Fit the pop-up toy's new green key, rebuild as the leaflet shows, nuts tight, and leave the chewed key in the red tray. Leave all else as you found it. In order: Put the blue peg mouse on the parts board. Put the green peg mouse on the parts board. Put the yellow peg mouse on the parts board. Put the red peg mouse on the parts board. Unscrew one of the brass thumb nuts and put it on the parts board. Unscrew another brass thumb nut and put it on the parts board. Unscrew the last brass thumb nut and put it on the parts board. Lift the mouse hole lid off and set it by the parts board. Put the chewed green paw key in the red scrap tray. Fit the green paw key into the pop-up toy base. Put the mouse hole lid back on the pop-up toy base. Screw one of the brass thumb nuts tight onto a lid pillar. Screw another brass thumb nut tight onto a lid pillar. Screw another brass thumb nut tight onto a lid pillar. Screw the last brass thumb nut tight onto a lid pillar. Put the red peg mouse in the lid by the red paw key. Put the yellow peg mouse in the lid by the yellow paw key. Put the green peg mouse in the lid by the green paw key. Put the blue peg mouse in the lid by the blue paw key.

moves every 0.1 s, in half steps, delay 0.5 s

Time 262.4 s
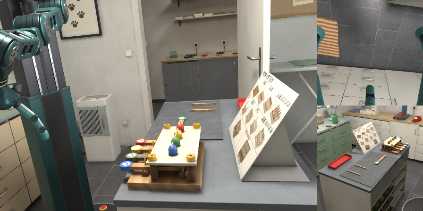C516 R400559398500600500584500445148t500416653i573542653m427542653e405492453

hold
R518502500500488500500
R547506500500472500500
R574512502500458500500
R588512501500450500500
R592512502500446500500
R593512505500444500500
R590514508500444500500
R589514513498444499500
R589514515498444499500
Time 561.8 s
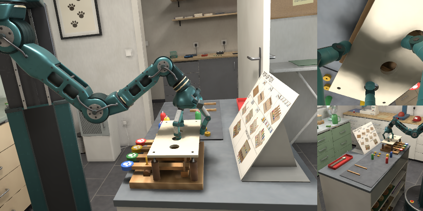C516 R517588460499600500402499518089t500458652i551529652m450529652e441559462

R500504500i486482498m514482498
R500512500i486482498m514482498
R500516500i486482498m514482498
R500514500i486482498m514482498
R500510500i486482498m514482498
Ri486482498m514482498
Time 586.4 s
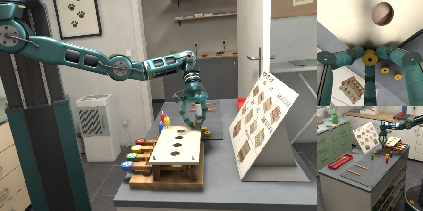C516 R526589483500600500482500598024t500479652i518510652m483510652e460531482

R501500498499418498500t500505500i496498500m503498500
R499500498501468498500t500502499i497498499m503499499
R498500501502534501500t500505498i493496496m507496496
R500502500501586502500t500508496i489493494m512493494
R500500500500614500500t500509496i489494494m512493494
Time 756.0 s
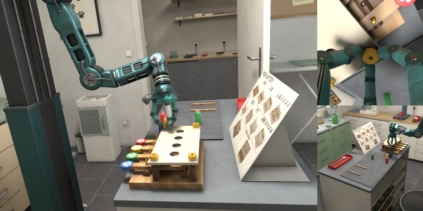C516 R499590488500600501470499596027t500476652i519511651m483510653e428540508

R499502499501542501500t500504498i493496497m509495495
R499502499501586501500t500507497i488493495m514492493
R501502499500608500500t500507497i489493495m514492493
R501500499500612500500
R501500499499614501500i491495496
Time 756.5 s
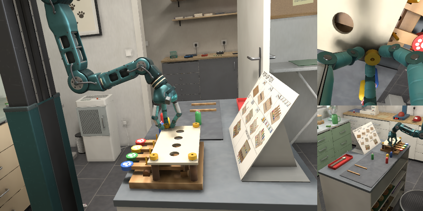C516 R499590488500600500407501536026t500481652i522512652m483510653e418542507

R501502496499616501500
R501502496499616501500i494496497m515491491
R500504492500608503500i493496497m517490491
R499504487499574504500t500511496i497499499m513492493
R496506487500526503500t500507497i505503502m501499498
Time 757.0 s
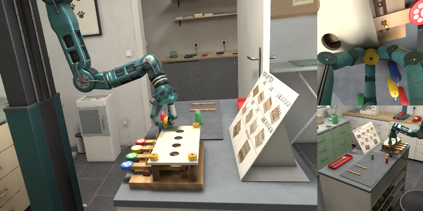C516 R499590489501600501452499588022t500481652i518510651m484509653e425541508

R496504496501462501500t500499499i506503502m490506502
R497502500500414500500t500496500i505503502m490506502
R497500503500390500500i504502502
R499502501500384500500m497502501
R500502500500384500500t500499501
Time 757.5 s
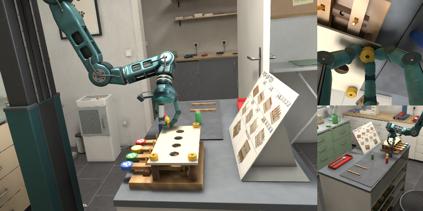C516 R499589489501600500538500592019t500477653i515509650m489506650e440537508

R500502500500386500500t500502501i497498500m502499501
R500502500501386499500t500504501i495497500m505497500
R500502500501394499500t500504500i494497499
R503502500500430497500t500505500i497499498m505497499
Rt500501500i494496497m502499499
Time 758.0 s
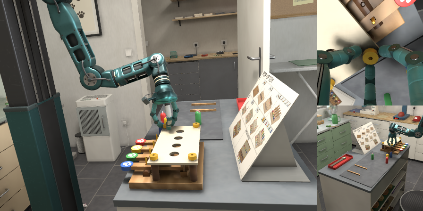C516 R499590488500600500471500596033t500475652i522513653m479512652e428540508

R510502499500492497500t500504498i488493495m506497497
Rt500508497i483490493m510494495
Rt500510496i480489491m512493494
R511502497500504497500
R511504494500542500500
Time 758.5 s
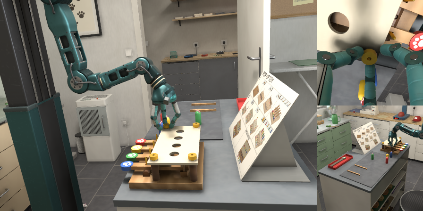C516 R498590488499600500407499538029t500479653i524514655m483510653e418542507

R511504494500584500500m509495495
R510502496500608500500
R509502497500614497500i486492494
R506502497499614499500
R506502497500614500500i490495495
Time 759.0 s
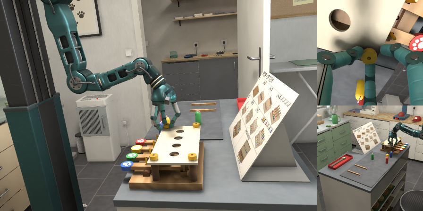C516 R498590489500600500407500537026t500479652i524514654m487508651e418542508

R507502499500616500500
R507502499500608500500t500505498i492496496m508495496
R507502499500570500500t500501500i495497499m503498499
R508500500500522500500t500499500i496498499m501500500
R508502500500462500500t500498500i496498499m499500500
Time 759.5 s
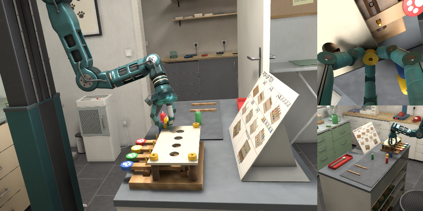C516 R498590488501600500471500596020t500482651i518510652m485508651e428540508

R507504501501414499500t500498500i497498499
R503504500500390500500t500498500i498499499m498501500
R500502500499386499500t500498500i498499498m498501500
R500502500500386497500t500497500m498501500
R500502500501386499500t500500501i496498499m501500501
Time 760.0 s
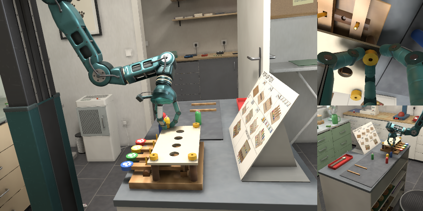C516 R498590488500600500539500592026t500481652i523513654m484509652e440537507

R500502500499386499500t500502501m502499501
R500502500500394497500i499500500
R504502499500432497500t500503501m499501501
R507502496500480497500t500501500i492495497m503499499
R510504493499534499500t500506497i487492494m507496496
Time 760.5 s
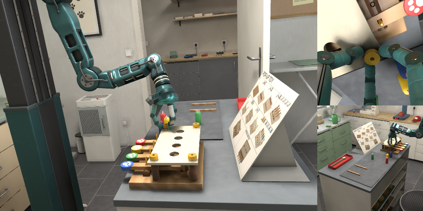C516 R499590488500600500452499588028t500478651i522512653m483510651e426541508

R510504493500574500500t500509496i482489492m512493494
R507502499500594500500t500508496m512493494
R507502499500602500500i485492493m511494494
R506502497500604500500i488494494
R504502499500604500500i490495495m511493494
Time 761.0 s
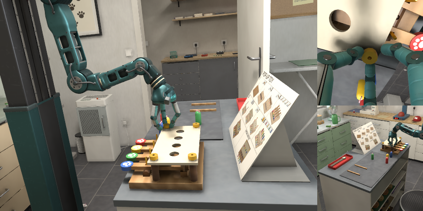C516 R498590489500600500408500538029t500480653i525515654m484509652e418542507

R503500500500604500500
R503500500500598500500
R504500501499564501500t500505498i487493494m510493495
Ri484492493m509494495
hold
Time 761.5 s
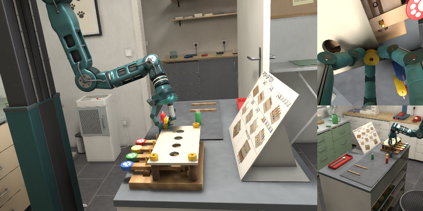C516 R499590488500600501463499593020t500483651i519511652m486508651e427541508

R506500503501504499500
Rt500504498i488493495m508495496
Rt500501500i496498499m503498499
Rt500499500i501500500m499500500
Rt500498500i501501500
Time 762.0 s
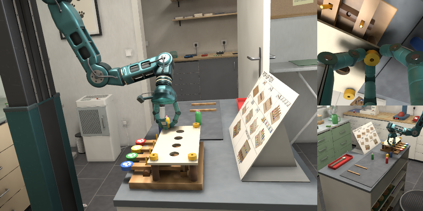C516 R498590487500600500525500597023t500484650i523513653m485509651e437538508

R504500504501496499500t500498500i502501500m498501500
R503500503501460499500t500498500i502501500m497501500
R501500501500422500500t500497499i503502499m497502500
R499500501499402499500
R499500501499398499500t500497500i500500499m498501500
R499500499499398499500t500497501i497498500m497502501
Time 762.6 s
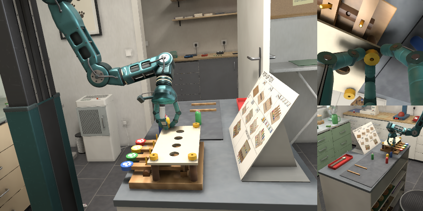C516 R499590487500600500526500597026t500482651i525514654m484509651e438538508

R500500497500398497500t500496502m496502501
R499500499501398499500i497498500
R499500499500404500500
R501500499499438499500t500498501
Ri496498499
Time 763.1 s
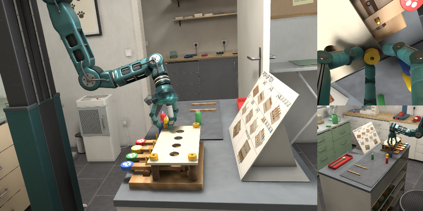C516 R499590488500600500462500592033t500478650i527516653m481511651e427541508

Ri496497499
Rt500498501i495497498
Rt500501501i496498499m501499501
R510500487t500504501i497498499m506496501
R510500485499500499500m505497500
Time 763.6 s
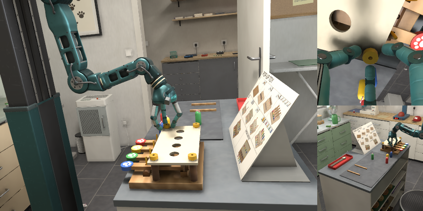C516 R498590489500600500407500536038t500474652i526515654m478513652e418542507

R510502485t500506500m505497500
Rt500506500m504498500
Rt500503499i492495497m505497498
R507502493499506501500t500505497i487492495m510494495
R507504493499540501500t500508495i482489492m514492492
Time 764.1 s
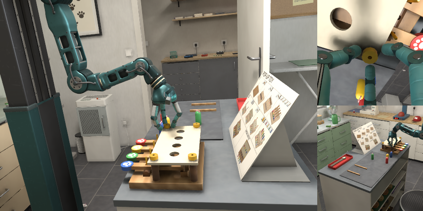C516 R498590489500600501406500535037t500475653i526515654m479512653e418542507

R506502494500578500500t500508496m515491492
R504500496500598500500
R504500496497602500500i487493495
R503500494497604500500
R501500493499606501500
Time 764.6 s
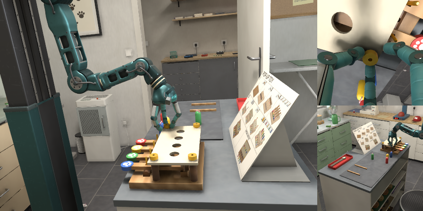C516 R498590488500600501407500537033t500481652i529516654m481511654e419542507

R501500490499608501500
R500500489497602503500
R499502484496570501500
R493504484497532503500
Rt500510496m508495496
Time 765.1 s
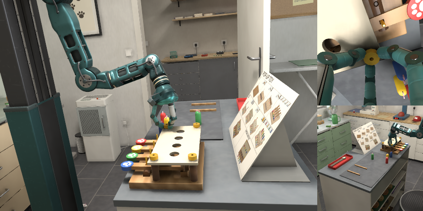C516 R499590488501600501461499592023t500483651i519511650m481511653e427541508

Rt500507497
Rt500505498i494497498m502499499
Rt500502499i498499499m501500499
R493502496499504501500t500499500i501500500m500500499
Rt500499500i501501500m499501500
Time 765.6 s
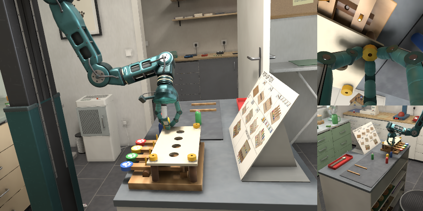C516 R501590487502600501525499597017t500480652i518510650m492505648e438538508

R492496497i499500500m501500500
R493464501496502490500t500499500i500500499m500500499
R500432511494498480500t500496500i503502500m498501500
R517440545497486483500t500492500i507504501m489506501
R531472579497476494500m487507504
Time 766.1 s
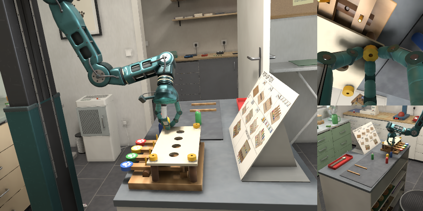C516 R500590487501600501526499597019t500480652i520511650m491505648e438537507

R536500599500470503500i503502501m489506503
R532516606501468507500i500500501m493504502
R519522610500464508500
R506522612499464510500m498501501
R494522610500464508500
